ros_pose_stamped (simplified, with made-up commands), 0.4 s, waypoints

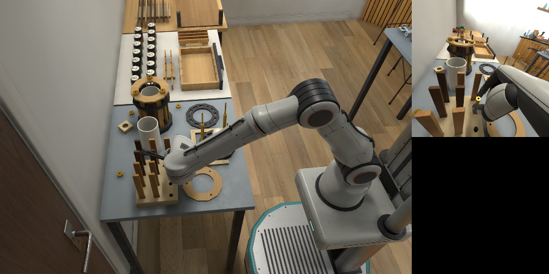R 669 -190 952, 34 -23 -91, -45 -89 6, 8, tips 21 45 177, 22 87 178, 9 62 106, -15 57 94, -30 56 85. Base. Camera 606 531 1950, -7 -63 -77, -99 11 0
pose: {position: {x: 0.6690, y: -0.1897, z: 0.9521}, orientation: {x: 0.952, y: -0.220, z: 0.196, w: 0.078}}
gripper: {position: 0.0079}
thumb: {thumb_x: 0.0212, thumb_y: 0.0454, thumb_z: 0.1767}
index: {index_x: 0.0220, index_y: 0.0869, index_z: 0.1782}
middle: {middle_x: 0.0089, middle_y: 0.0622, middle_z: 0.1056}
ring: {ring_x: -0.0148, ring_y: 0.0571, ring_z: 0.0941}
little: {little_x: -0.0304, little_y: 0.0555, little_z: 0.0849}
base: {forward: 0.0000, left: 0.0000, turn_left: 0.000}

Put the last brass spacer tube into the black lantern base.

pose: {position: {x: 0.6692, y: -0.1897, z: 0.9524}, orientation: {x: 0.952, y: -0.220, z: 0.195, w: 0.078}}
gripper: {position: 0.0000}
thumb: {thumb_x: 0.0212, thumb_y: 0.0514, thumb_z: 0.1767}
index: {index_x: 0.0220, index_y: 0.0817, index_z: 0.1782}
middle: {middle_x: 0.0089, middle_y: 0.0621, middle_z: 0.1057}
ring: {ring_x: -0.0150, ring_y: 0.0570, ring_z: 0.0940}
little: {little_x: -0.0298, little_y: 0.0556, little_z: 0.0851}
base: {forward: 0.0000, left: 0.0003, turn_left: 0.000}
